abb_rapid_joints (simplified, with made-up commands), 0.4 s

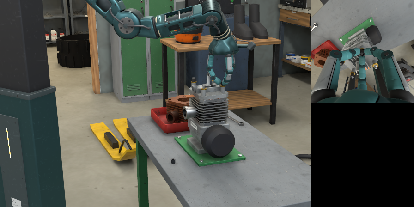R joints 65 39 65 32 -81 126, 360 -470 260, -1 0 -100, -99 17 1, 13, tips 0 -15 151, 13 7 151, -13 7 151. Torso joints 828. Base. Camera -1030 -1164 664, 78 55 -30, 57 -82 -3
MoveAbsJ [65.2,39.0,65.5,32.1,-80.8,126.0], v10, fine, tool0;
g_MoveTo 13.2;
Set_thumb [0.0,-15.1,150.5];
Set_index [12.8,7.4,150.6];
Set_middle [-12.8,7.4,151.4];
Set_torso [828.5];
Set_base [0.0,0.0,0.0];

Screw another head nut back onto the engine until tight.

MoveAbsJ [66.7,48.9,45.7,40.3,-94.2,92.4], v200, fine, tool0;
g_MoveTo 0.0;
Set_thumb [0.0,-6.7,147.3];
Set_index [1.2,0.7,144.8];
Set_middle [0.8,0.1,144.9];
